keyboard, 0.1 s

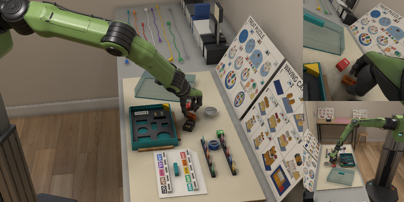R 106 926 1309, 1 100 0, 69 -1 73, 31, tips 15 24 125, 23 70 126, 6 70 125, -10 40 66. Base. Camera 1789, -3 55 83, 100 5 0

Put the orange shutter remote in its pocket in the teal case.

> d1 w1
